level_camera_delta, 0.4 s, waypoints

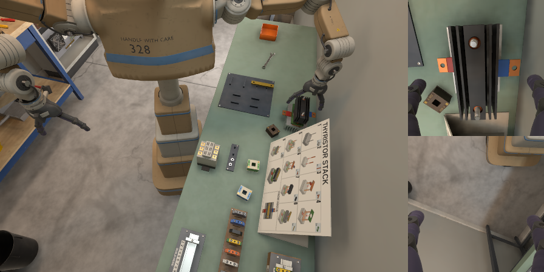R -490 628 404, 0 100 0, 99 0 12, 126, tips 0 -74 146, 0 74 147. L 468 790 649, 0 100 0, 96 0 -28, 126, tips 0 73 146, 0 -72 147. Base. Camera 918, 0 86 52, 100 1 0

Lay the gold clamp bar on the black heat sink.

R500500500500500500500 L494465510500492500470t500484500i500520500 B500500500
